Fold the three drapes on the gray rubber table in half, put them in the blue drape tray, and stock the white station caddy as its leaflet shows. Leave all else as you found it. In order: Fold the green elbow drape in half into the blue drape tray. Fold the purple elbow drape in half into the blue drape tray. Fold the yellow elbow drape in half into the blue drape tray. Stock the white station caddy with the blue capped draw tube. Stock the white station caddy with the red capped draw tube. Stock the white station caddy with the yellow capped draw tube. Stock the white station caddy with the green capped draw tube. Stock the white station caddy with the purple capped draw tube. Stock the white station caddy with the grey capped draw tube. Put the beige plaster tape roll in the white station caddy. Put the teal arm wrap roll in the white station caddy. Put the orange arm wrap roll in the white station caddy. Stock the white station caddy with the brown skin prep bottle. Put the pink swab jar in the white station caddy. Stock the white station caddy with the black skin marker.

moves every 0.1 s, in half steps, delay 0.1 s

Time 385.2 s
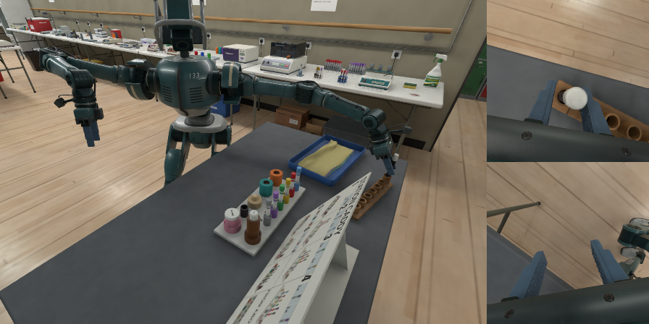C533 R365609444498598482474517595060e313551506 L642634438545585472447500415033e568581510

hold
L500500500
L500500500500500500497
hold
L500500500500500500497
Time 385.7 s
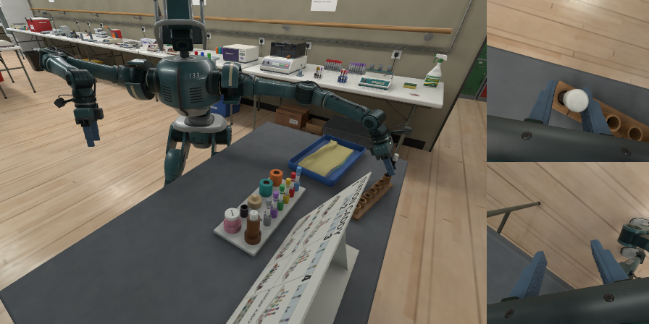C533 R365609444498598482474517595060e313551506 L642634438545585472447500415032e568581509

hold
L500500500500500500497
hold
L500500500500500500497
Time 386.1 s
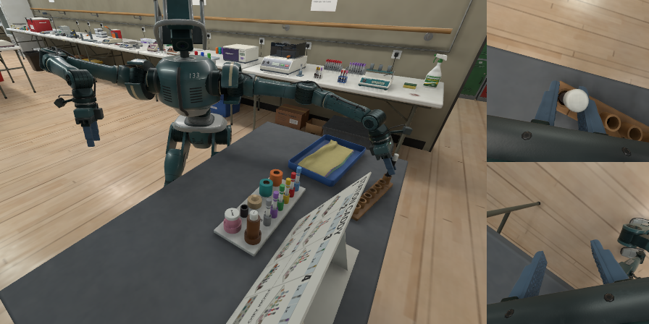C533 R365609444498598482474517595060e313551506 L642634438545585472447500415024e568581509

hold
L500500500500500500497
hold
L500500500500500500497
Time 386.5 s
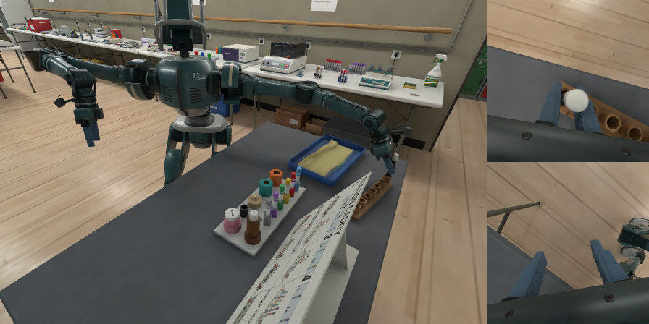C533 R365609444498598482474517595060e313551506 L642634438545585472447500415018e568581509

hold
L500500500500500500497
hold
L500500500500500500497
hold
L500500500500500500497
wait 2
L500496500
L500492500
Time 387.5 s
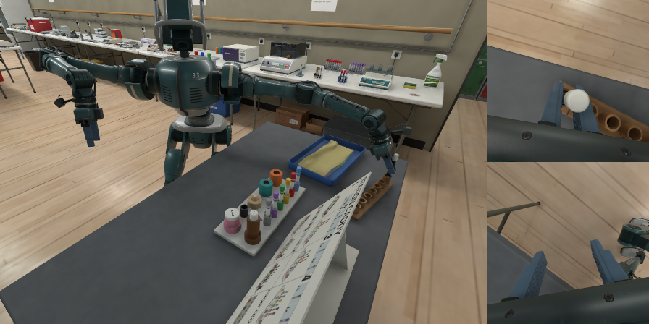C533 R365609444498598482474517595060e313551506 L642634438545585472447500415014e568581509

L500484500
L500478500
L500474500
L500472500
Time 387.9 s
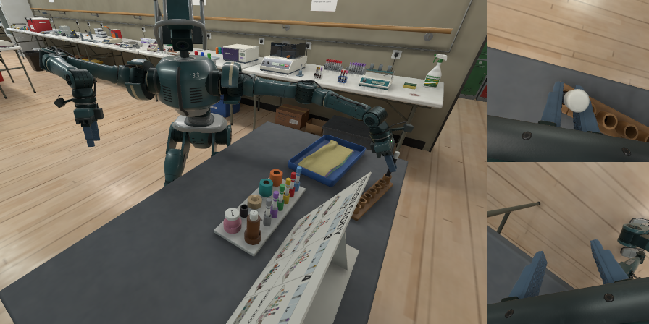C533 R365609444498598482474517595060e313551506 L642631438545585472447500415014e568580510

L500470500
L500466500
L500464500
L496464500
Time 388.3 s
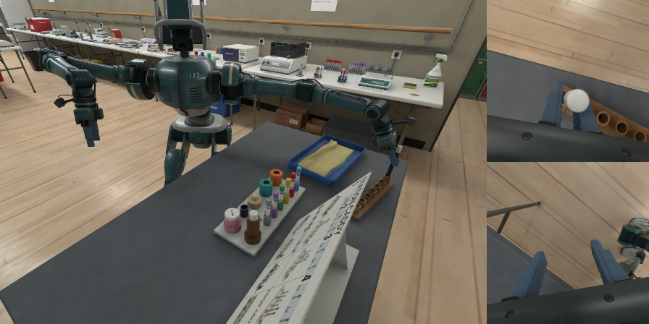C533 R365609444498598482474517595060e313551506 L642624438545585472447500415014e568579510

L488464498
L478466495
L462466491500504500500
L446466486
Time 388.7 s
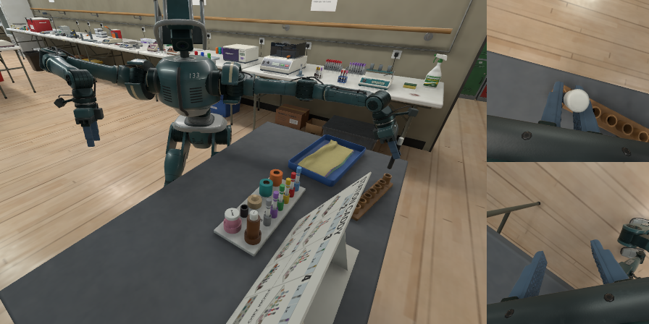C533 R365609444498598482474517595060e313551506 L640616437545585472447500415014e568577512

L434466484500504502500
L429470482500506502500
L425476482500506500500
L425480480500506500500
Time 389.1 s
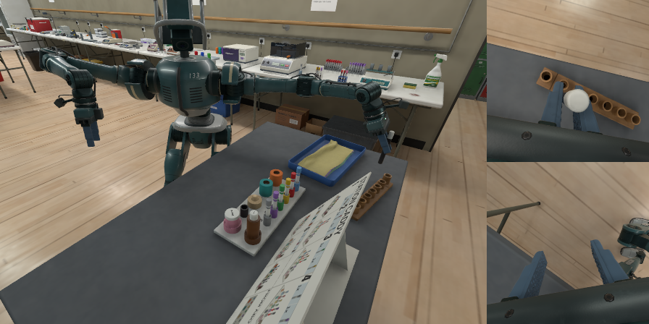C533 R365609444498598482474516595060e313551506 L626609434544585470443500418014e569575517

L423486478500508502500
L419490478500508502500
L413490477500508500500
L407490475500508500500
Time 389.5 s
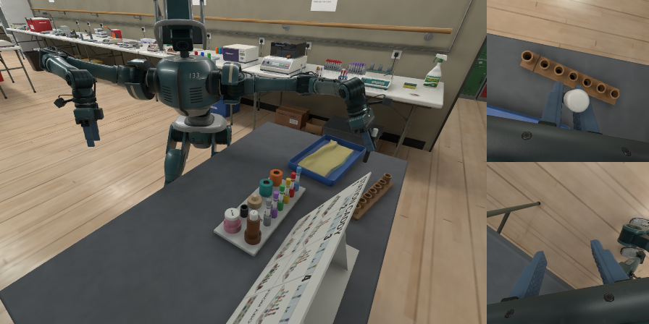C533 R365609444498598482474516595060e313551506 L608605430542585468439500421014e569575520

L403492471500510502500
L399494471500510502500
L397494469500510500500
L397494469500512500500
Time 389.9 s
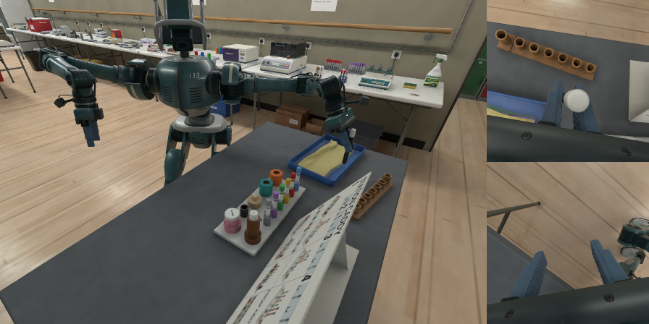C533 R365609444498598482474516595060e313551506 L587603424540585465434500425014e569575517

L399496469502512500500
Re500500500 L401496469502510502500e487508450
L405498467500508502500e488504448
L411498469500508500500
